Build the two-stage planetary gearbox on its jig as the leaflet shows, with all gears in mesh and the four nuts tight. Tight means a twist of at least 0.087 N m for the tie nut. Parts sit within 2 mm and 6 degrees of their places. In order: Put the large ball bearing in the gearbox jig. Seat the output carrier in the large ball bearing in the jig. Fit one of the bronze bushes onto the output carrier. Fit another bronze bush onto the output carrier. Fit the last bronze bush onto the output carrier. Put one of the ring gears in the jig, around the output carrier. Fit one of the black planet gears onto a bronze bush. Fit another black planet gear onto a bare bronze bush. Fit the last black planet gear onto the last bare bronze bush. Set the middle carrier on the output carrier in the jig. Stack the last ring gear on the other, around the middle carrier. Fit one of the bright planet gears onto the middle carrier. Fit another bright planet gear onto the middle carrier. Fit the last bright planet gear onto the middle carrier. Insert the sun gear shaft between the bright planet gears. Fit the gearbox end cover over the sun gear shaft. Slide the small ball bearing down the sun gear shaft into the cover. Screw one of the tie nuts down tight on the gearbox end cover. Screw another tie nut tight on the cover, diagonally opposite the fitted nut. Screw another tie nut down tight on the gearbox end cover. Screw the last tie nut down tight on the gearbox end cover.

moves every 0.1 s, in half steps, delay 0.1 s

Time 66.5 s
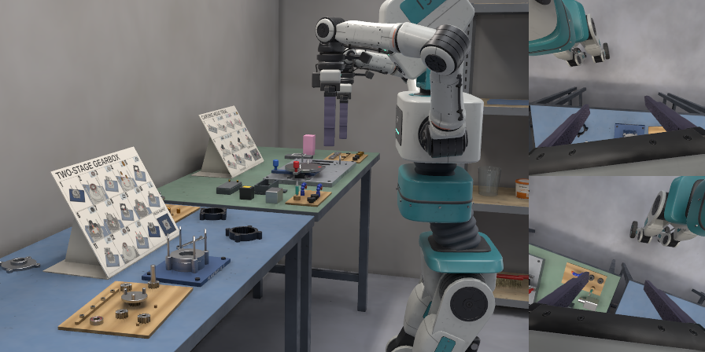C511 R563583842500600500491500400128e629531876 L539564680500600500491500400128e596507632

hold
B505500500
B516500500
B526500500
B526500500
B516500500
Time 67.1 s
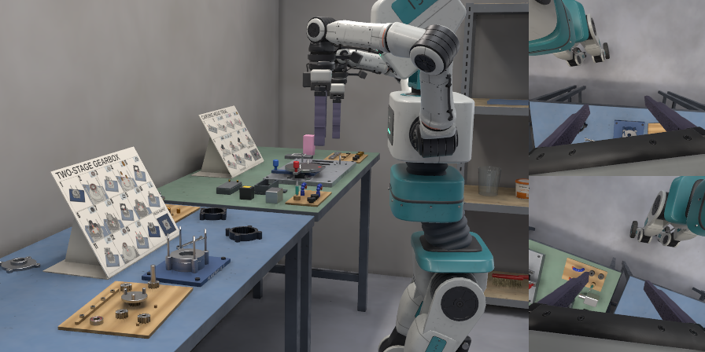C511 R554584843500600500491500400128e620531877 L530564681500600500491500400128e587507633

B507500505
B509500517
B518501531
R491502499 B528501544
L495504497 B536501554
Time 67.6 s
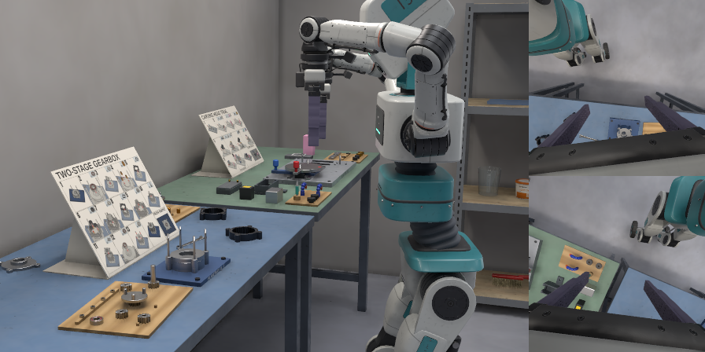C511 R537583837500600500499500400128e599531876 L528564674500600500499500400128e588507631

R498500499 B541502563
B544503569
B546503572
R499500497 B547503572
B545503570
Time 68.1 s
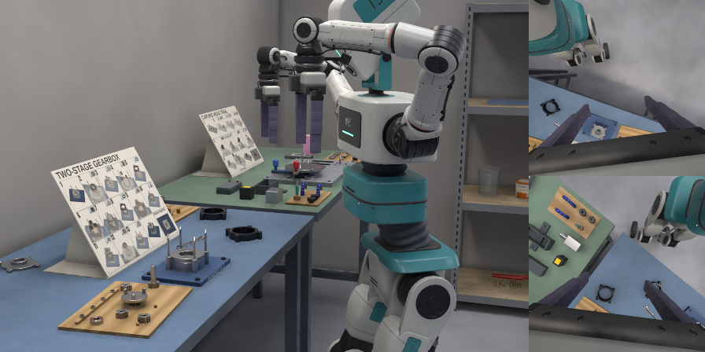C511 R491583811500600500525500403128e541531865 L525564652500600500525500403128e595507626

B541503564
B536502556
B530501546
B522501535
B513501521
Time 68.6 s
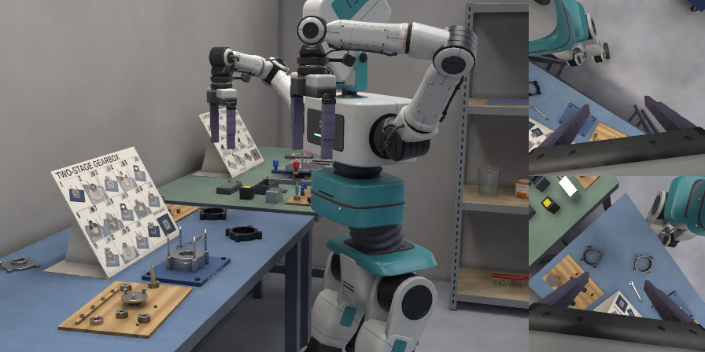C511 R463583786500600500543500410128e505530850 L526564635500600500543500410128e599507623

R503498502 L502498501 B505500508
R504498505 L501498503
hold
hold
hold
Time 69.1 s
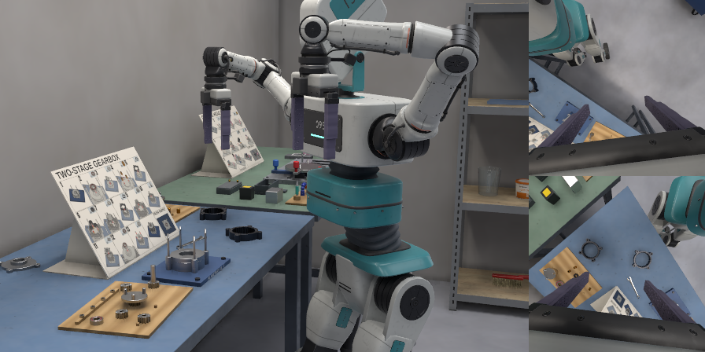C511 R461583783500600500545500411128e498531846 L527564633500600500545500411128e600507623

hold
R496500502500502500500
R491500503497504501500
R483498508494508501500e504512508
R475498512492512502500e506514509
